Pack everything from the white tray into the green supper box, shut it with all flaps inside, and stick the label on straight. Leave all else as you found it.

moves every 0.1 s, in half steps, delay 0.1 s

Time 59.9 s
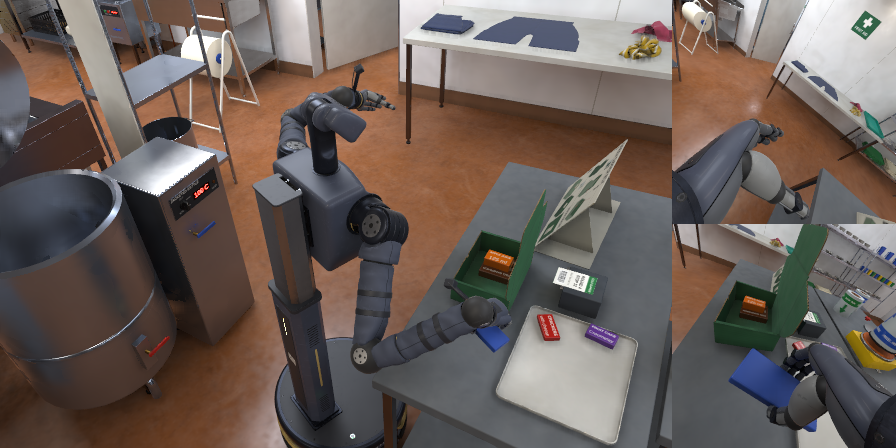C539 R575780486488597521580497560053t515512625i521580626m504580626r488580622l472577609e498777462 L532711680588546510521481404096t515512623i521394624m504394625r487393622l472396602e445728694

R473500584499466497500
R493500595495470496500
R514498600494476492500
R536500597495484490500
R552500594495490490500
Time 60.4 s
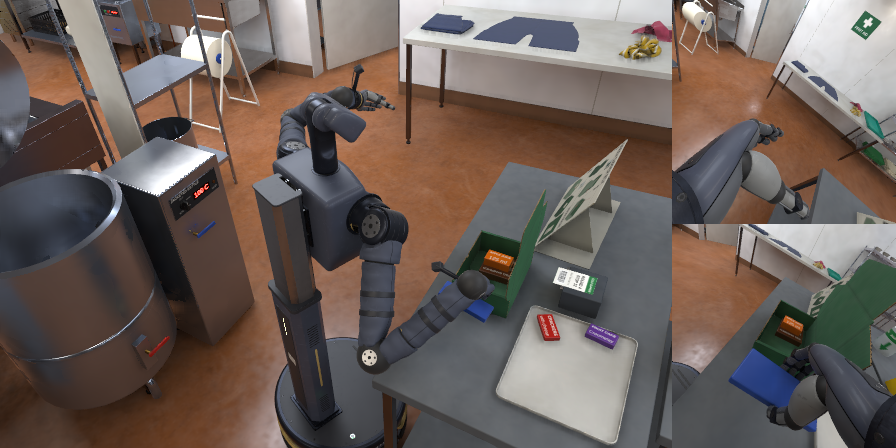C539 R571781510487598513558497582053t515512625i521580626m504580626r488580622l472577609e504778461 L532711680588546510521481404096t515512623i521394624m504394625r487393622l472396602e445728694

R561500588493496489500
R566500584494500487500
R570498581494502485500e606488511
R566498578494502485500e602484518
R553498562495502490500
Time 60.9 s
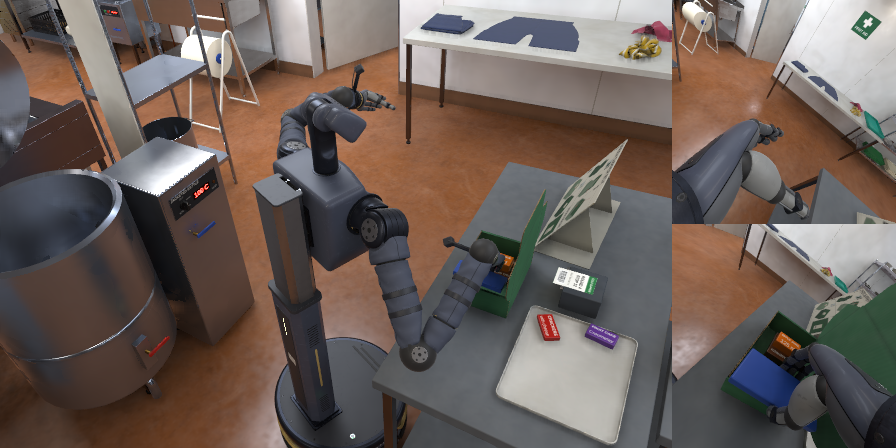C539 R586781531495600506553498585053t515512625i521580626m504580626r488580622l472577609e533775460 L532711680588546510521481404096t515512623i521394624m504394625r487393622l472396602e445729694

R536498542498502493500
R521498520t501524496m500490497
R509498505501502496500
hold
hold
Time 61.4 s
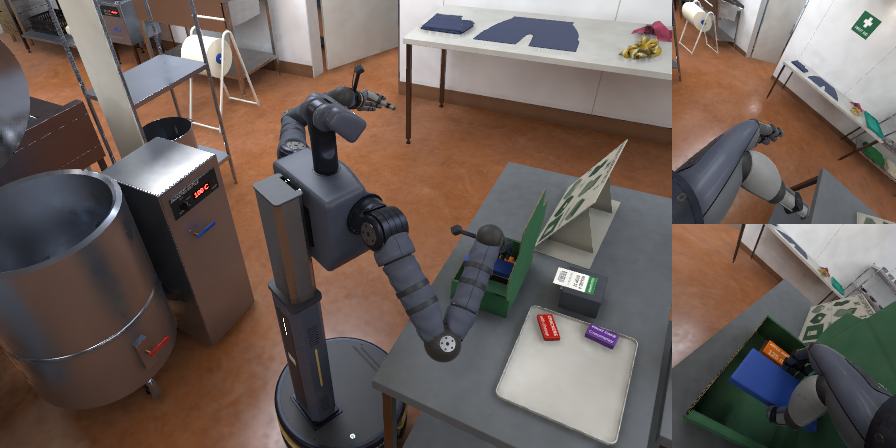C539 R597782543501600503553497584053t515512625i521580626m504580626r488580622l472577609e546772463 L532711680588546510521481404096t515512623i521394624m504394625r487393622l472396602e445729694

R504518501
R505542504500502500500
R504562501
R502574501
R500578500
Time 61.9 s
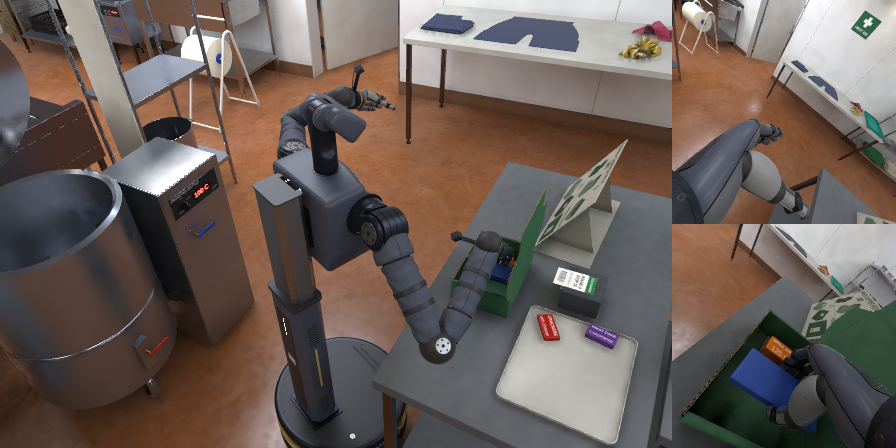C539 R598790544502600503554497584053t515512625i521580626m504580625r488580622l472577609e542775464 L532711680588546510521481404096t515512623i521394624m504394625r487393622l472396602e445729694

R500574500
R500560500
R500546500
R498532499
R498520499
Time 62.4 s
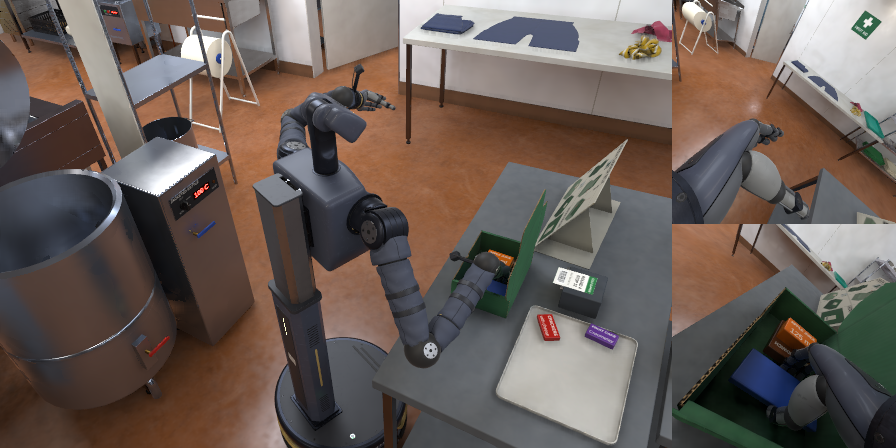C539 R598809544502600503554497584053t515512625i521580626m504580625r488580622l472577609e533780465 L532711680588546510521481404096t515512623i521394624m504394625r487393622l472396602e445729694

R500510500
R500502500
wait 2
R500500500t500512499i500494499m500495499r500499500
Rt499500500i500499500m500499500r500500501
Rt500498500i500502500m500502500r500502500l500502500
Rt500498500i500503500m500503500r500503500l500503500
Rt500497500i500504500m500504500r500504499l500505500
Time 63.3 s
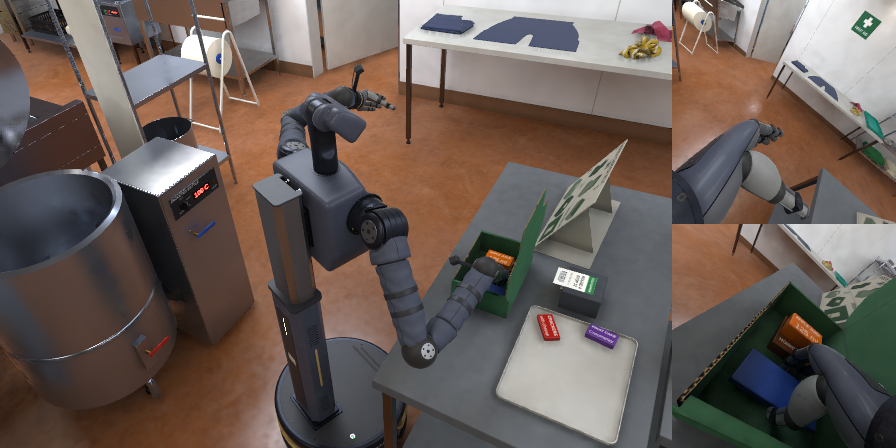C539 R598812544502600503554497584057t515510625i521581626m504581626r488581622l472577609e532780465 L532711680588546510521481404096t515512623i521394624m504394625r487393622l472396602e445729694

Rt500494500i500506500m500507500r500507500l500511500
Rt500496500l501509500
Rr500504500l501505500
R500492500e501504504
R500478500t500501500l500499501
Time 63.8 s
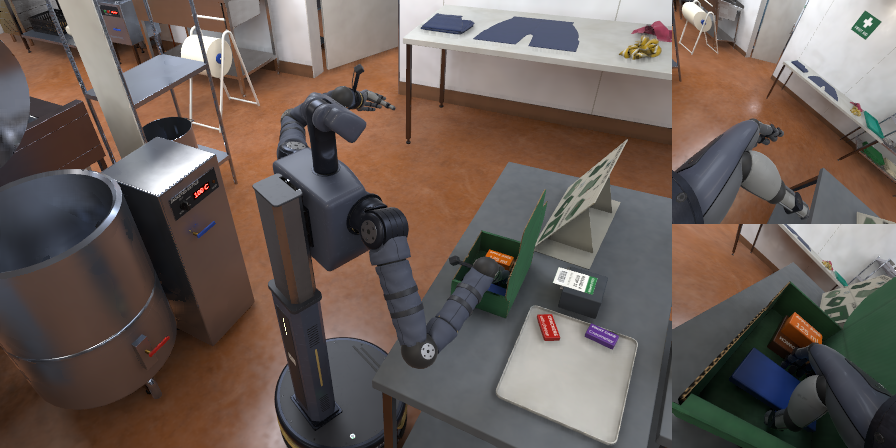C539 R598812544502600503554497584067t515505625i521588626m504587626r488588622l473588609e532780465 L532711680588546510521481404096t515512623i521394624m504394625r487393622l472396602e445729694

R499454502m501502500
R500426500l500501500
R498408495m500500499l499502499
R491402489501500503500m500499500
R475422468502500505500
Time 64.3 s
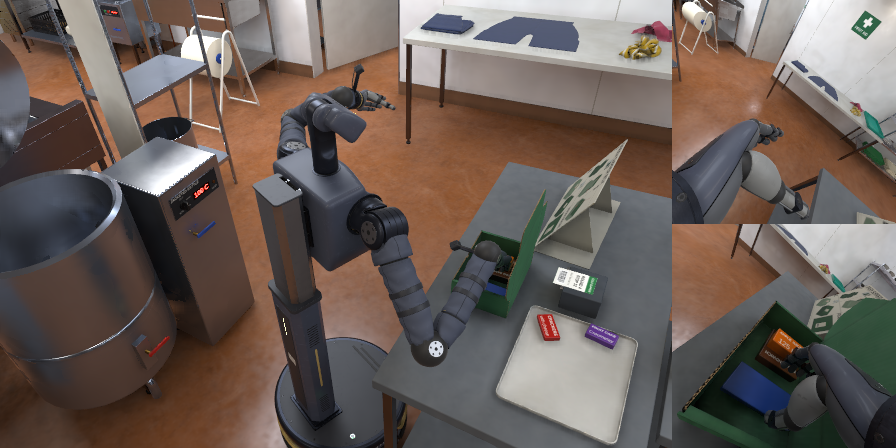C539 R597793543502600503554496584067t515506625i521588626m504588625r488588622l473588610e538777464 L532711680588546510521481404096t515512623i521394624m504394625r487393622l472396602e445729694

R453460440506500508500e445498477
R437488419507500511500e401512481
R431500411506500513500e386510486
R431502411506500513500e386504493
R432504413506500513500e391500498
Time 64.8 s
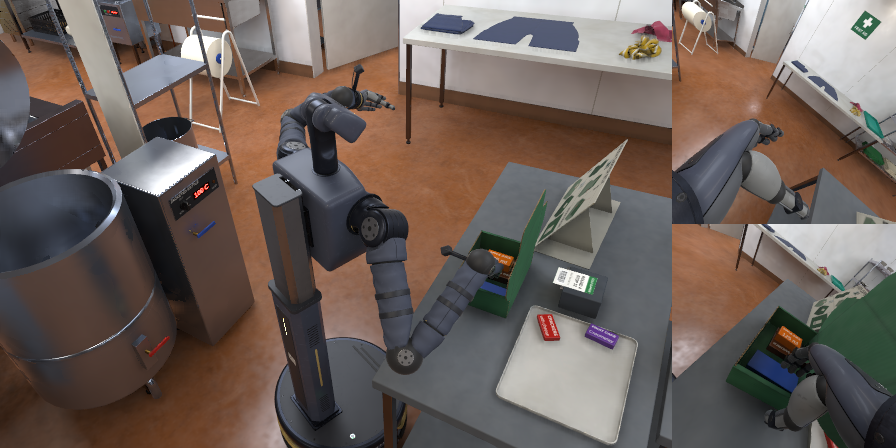C539 R582785525494599509555496583067t515506625i521588626m504588625r488588622l473587610e521776459 L532711680588546510521481404096t515512623i521394624m504394625r487393622l472396602e445729694

R439504412504498512500e400494502
R448504404503500510500
R475504400499500502500
R514504403492500493500
R552504416488502485500
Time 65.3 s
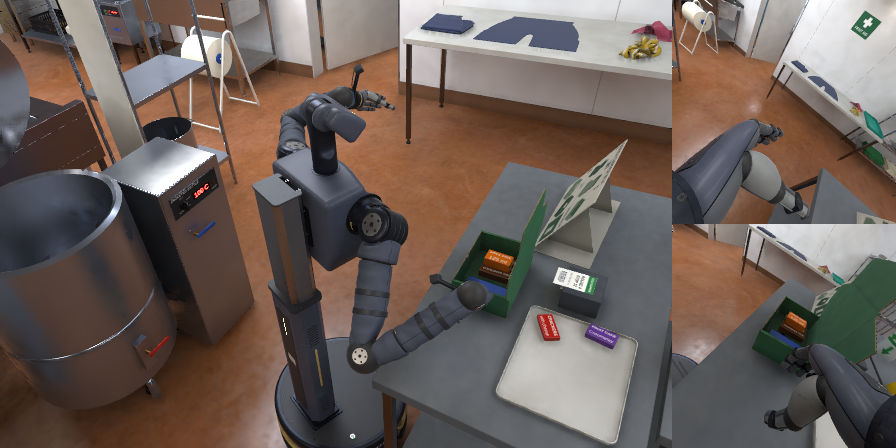C539 R570785499490599512555496583067t515506625i521588626m504588625r488588622l473587610e496775460 L531711680588546510521481404096t515512623i521394624m504394625r487393622l472396602e445729694

R579502436486502480500
R594502454484502478500
R600502467486504480500
R603502476489504483500
R606502488491504489500
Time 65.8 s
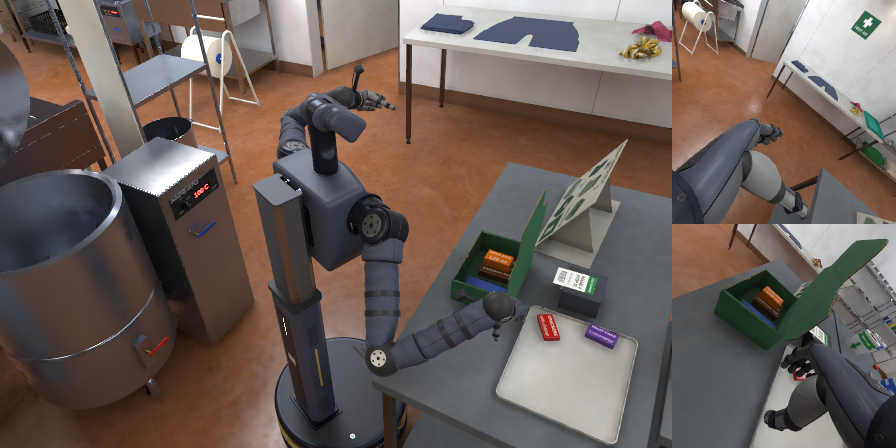C539 R594786484507600500556496583067t515506625i521588626m504588625r488588622l473587610e507772456 L532711680588546510521481404096t515512623i521394624m504394625r487393622l472396602e445729694

R609504497494504492500
R609504508498506495500
R609504514500506500500
R610504519502506501500
R609504521502506501500
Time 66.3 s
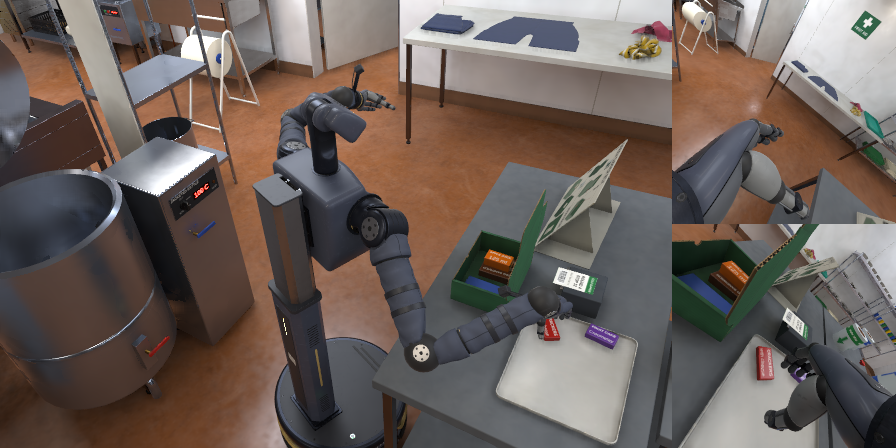C539 R624786485510599497560497580067t515506625i521588626m504588625r488588622l473587610e532766453 L532711680588546510521481404096t515512623i521394624m504394625r487393622l472396602e445729694

R609504521502506501500
R605504519502506501500
R600504517500506500500
R592508515501506498500
R582522513503506499500
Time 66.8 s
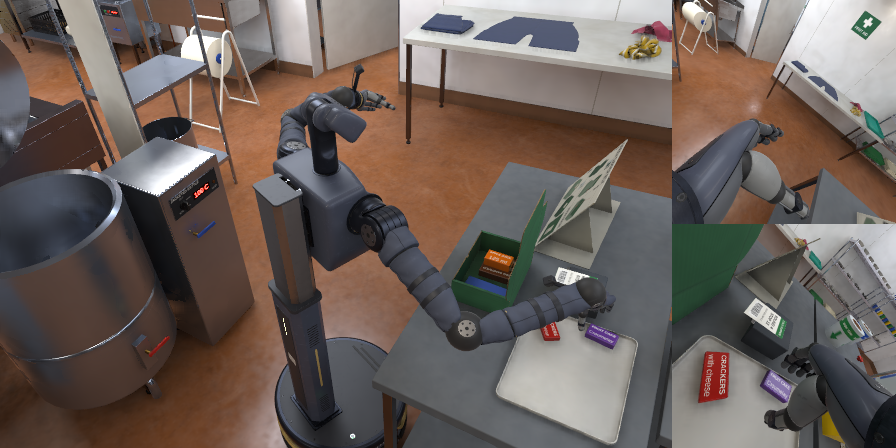C539 R653787490508600497564497577067t515506625i521588626m504588625r488588622l473587610e558753457 L532711680588546510521481404096t515512623i521394624m504394625r487393622l472396602e445729694

R575536511e562496553
R552544509501502498500e542506544
R525548507
R505536504
R499514502
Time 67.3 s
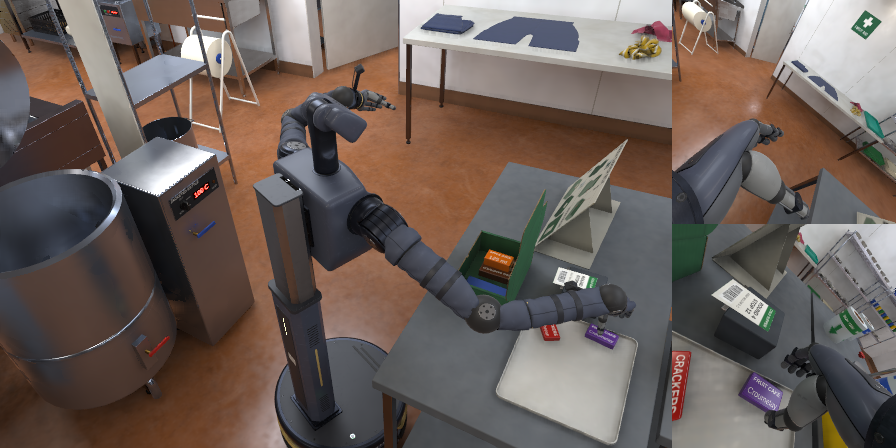C539 R667797492507600498565497576067t515506625i521588626m504588625r488588622l473587610e571752468 L532711680588546510521481404096t515512623i521394624m504394625r487393622l472396602e445729694

hold
hold
hold
hold
R500524500i500501500r500496500l499500499
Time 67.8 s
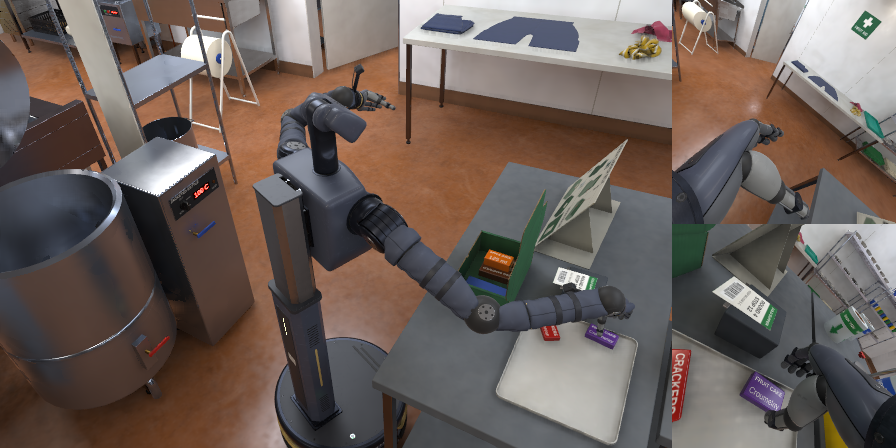C539 R667798492508600498565496575067t515506625i521588626m504588625r488588622l473587610e571753468 L532711680588546510521481404096t515512623i521394624m504394625r487393622l472396602e445729694

R500548500500502500500t500505500i500498500m500498500
R502550501t500502500m500497500r500497500
R501540498t500503500i500497500
R494524494t500506500m500498500
R487510487t500515499i499493500m500496500
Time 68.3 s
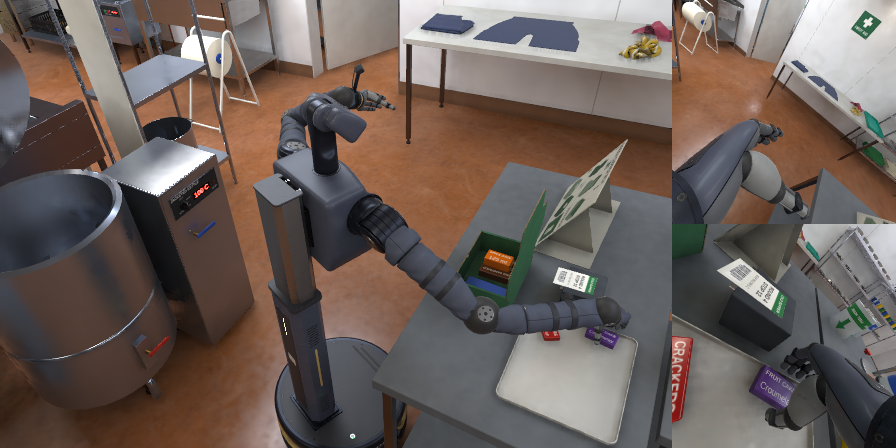C539 R667809492508600498566496575062t515509625i521586626m504585626r488585622l473583611e571757471 L532711680588546510521481404096t515512623i521394624m504394625r487393622l472396602e445729694

R485502482t500502500i500499500m500499500
R485500482t500495500
R487508487
R492514493
R497510497
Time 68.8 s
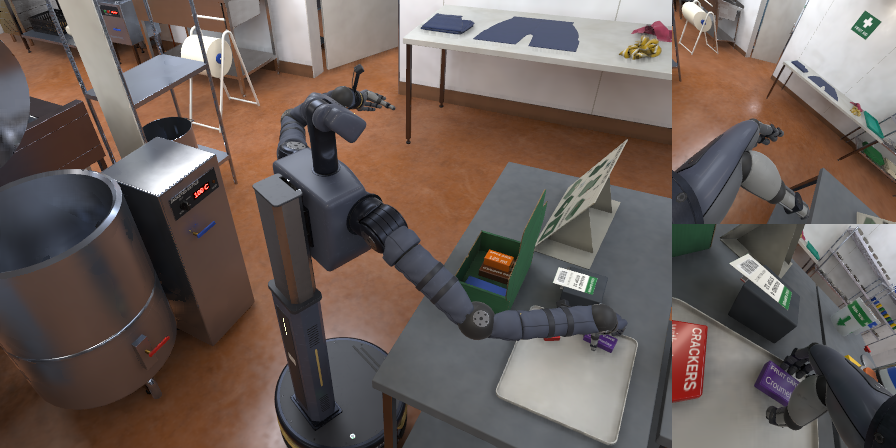C539 R663811488508600498566496575059t515510625i521584626m504584626r488585622l473583611e567757468 L532711680588546510521481404096t515512623i521394624m504394625r487393622l472396602e445729694

hold
hold
hold
Rt500508500i500493500m500491500r500492500l499499498
Rt500511500i500489500m500488500r500488500l499495498
Rt500512500i500489500m500488500r500488500
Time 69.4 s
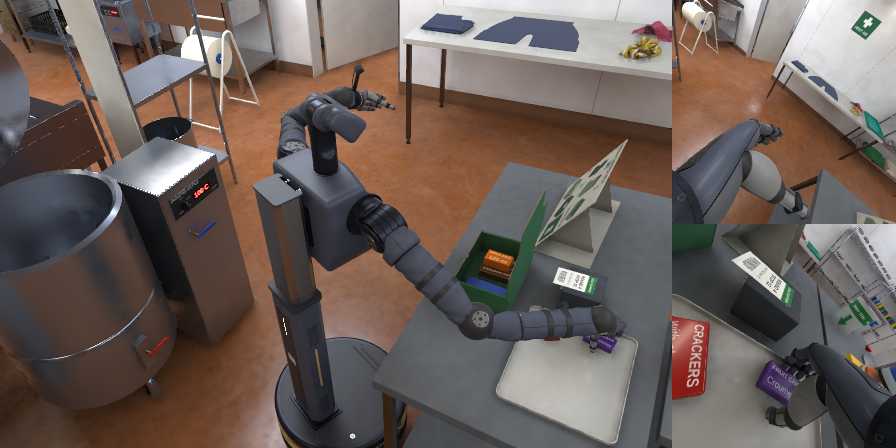C539 R663811488508600498566496575053t515513625i521581626m504580626r488581622l473583611e567758468 L532711680588546510521481404096t515512623i521394624m504394625r487393622l472396602e445729694

Rt500505500m500494500r500495500l500491499
Rt500502499i500497499m500499499r500494500
Rt500512498i499494499m500497499r500498499l500493500
Rt501521495i499490498m500495498r500497499
Rt501525494i499489497m500494498r500497499
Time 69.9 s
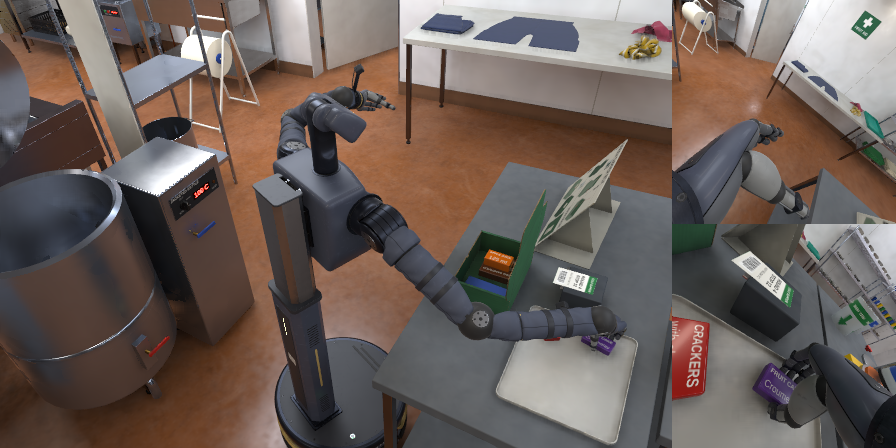C539 R663811488508600498566496575041t516517624i521574626m504573625r487572622l473572609e567758468 L532711680588546510521481404096t515512623i521394624m504394625r487393622l472396602e445729694

Rt501524494i500487497m500493498r500498500l500499500
Ri500486497m500492498l500498500
Rr501497499
hold
hold
